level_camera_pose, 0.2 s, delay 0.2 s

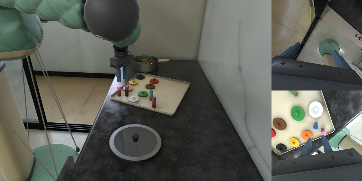R -69 421 914, 1 100 0, -63 1 -78, 34. L -309 272 1487, 0 100 0, 24 0 -97, 110. Base. Camera 515, 0 47 88, 100 0 0
R483605478501600500437501422034 L423568622500600500524500403110 B500500500

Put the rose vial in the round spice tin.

R480609472500600500434500425034
